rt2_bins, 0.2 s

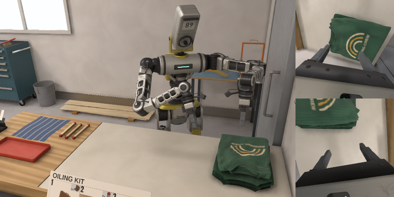R 456 -15 1023, 43 19 -88, 87 -33 36, 90. L 564 195 1079, 20 -9 -97, -86 46 -22, 90. Base. Camera 1659 -383 1729, -91 9 -40, 11 99 -4

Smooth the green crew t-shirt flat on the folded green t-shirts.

0 124 125 128 128 128 128 47 125 127 130 129 129 127 46 128 128 128
